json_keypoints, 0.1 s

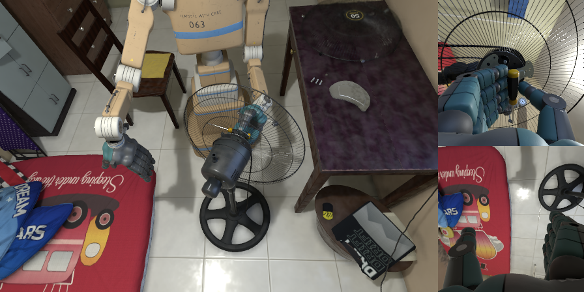R 662 -428 786, 4 -17 -99, 20 97 -16, 156, tips 0 -96 181, 43 93 184, 14 93 184, -14 93 184, -43 93 184. L 613 65 838, 78 -52 34, -26 23 94, 21, tips 0 29 180, 43 -17 183, 14 -17 183, -14 -17 183, -43 -17 183. Camera 1178 -22 1695, -52 -1 -86, 12 99 -9
{"right": {"points": [657.1, -408.3, 904.6, 644.7, -513.7, 800.2, 679.6, -343.0, 772.7], "thumb": [0.0, -95.9, 180.6], "index": [42.7, 92.9, 183.7], "middle": [14.2, 92.9, 183.7], "ring": [-14.2, 92.9, 183.7], "little": [-42.7, 92.9, 183.7]}, "left": {"points": [519.4, 127.4, 796.5, 607.9, 69.4, 856.6, 618.4, 60.2, 818.6], "thumb": [0.0, 29.1, 180.2], "index": [42.7, -17.3, 183.1], "middle": [14.2, -17.3, 183.1], "ring": [-14.2, -17.3, 183.1], "little": [-42.7, -17.3, 183.1]}}

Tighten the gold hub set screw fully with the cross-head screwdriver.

{"right": {"points": [656.8, -408.0, 904.7, 644.2, -513.6, 800.5, 679.2, -342.9, 772.6]}, "left": {"points": [523.8, 123.2, 786.1, 610.7, 66.9, 848.1, 619.0, 59.9, 824.9], "thumb": [0.0, 25.2, 179.4], "index": [42.7, -16.0, 182.7], "middle": [14.2, -15.5, 182.3], "ring": [-14.2, -15.5, 182.3], "little": [-42.7, -16.0, 182.7]}}
